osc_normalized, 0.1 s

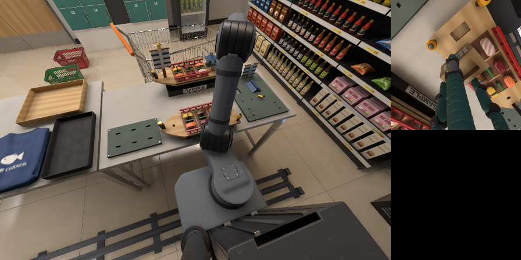R 534 -169 160, 1 0 -100, -100 -5 -1, 58. Base. Camera 6 148 726, 50 -16 -85, -30 -95 0

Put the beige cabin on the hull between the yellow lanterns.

[-0.080, -0.082, -0.060, 0.002, -0.004, -0.030, 0.69, 0.000, 0.000, 0.000]
